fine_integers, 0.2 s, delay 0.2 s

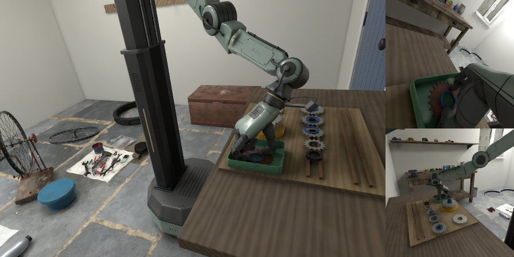R 510 -469 867, 0 0 -100, -79 -61 0, 29, tips 22 23 129, 22 90 130, 8 52 90, -13 48 80. Base. Camera 598 -1046 1298, -38 79 -48, 92 37 -12
50984,-46882,86669,28207,-13777,3,2934,2177,2267,12858,2192,8982,13045,793,5240,8954,-1342,4841,7962,0,0,0

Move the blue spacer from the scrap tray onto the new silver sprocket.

51005,-46889,86613,28226,-13781,5,1658,2223,3043,12859,2253,8318,13041,834,5211,8982,-1340,4791,7915,-2,1,-1
